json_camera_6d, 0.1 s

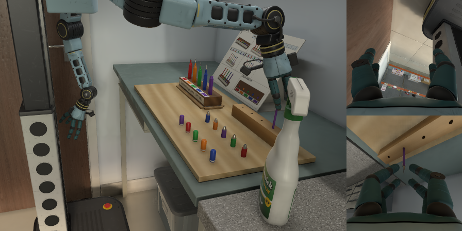R 303 -39 808, 32 89 31, 19 -38 90, 18, tips 19 -17 131, 19 18 131, -19 17 131, -19 -17 131. L -529 68 1493, -54 80 25, 54 57 -62, 112, tips 19 66 131, 19 -66 131, -19 -66 131, -19 66 131. Base. Camera 1323, 5 -92 -40
{"right": {"position": [0.303, -0.039, 0.808], "rotation": [-0.927, 0.235, 0.292, 0.188, -0.385, 0.904], "gripper": 0.018, "thumb": [0.019, -0.017, 0.131], "index": [0.019, 0.018, 0.131], "middle": [-0.019, 0.017, 0.131], "ring": [-0.019, -0.017, 0.131]}, "left": {"position": [-0.529, 0.068, 1.493], "rotation": [0.640, 0.200, 0.742, 0.542, 0.567, -0.620], "gripper": 0.112, "thumb": [0.019, 0.066, 0.131], "index": [0.019, -0.066, 0.131], "middle": [-0.019, -0.066, 0.131], "ring": [-0.019, 0.066, 0.131]}, "base": [0.000, 0.000, 0.000]}

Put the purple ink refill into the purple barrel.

{"right": {"position": [0.303, -0.033, 0.811], "rotation": [-0.927, 0.236, 0.293, 0.188, -0.384, 0.904], "gripper": 0.018, "thumb": [0.019, -0.018, 0.131], "index": [0.019, 0.018, 0.131], "middle": [-0.019, 0.017, 0.131], "ring": [-0.019, -0.017, 0.131]}, "left": {"position": [-0.529, 0.068, 1.493], "rotation": [0.639, 0.200, 0.742, 0.542, 0.568, -0.620], "gripper": 0.112, "thumb": [0.019, 0.066, 0.131], "index": [0.019, -0.066, 0.131], "middle": [-0.019, -0.066, 0.131], "ring": [-0.019, 0.066, 0.131]}, "base": [0.000, 0.000, 0.000]}
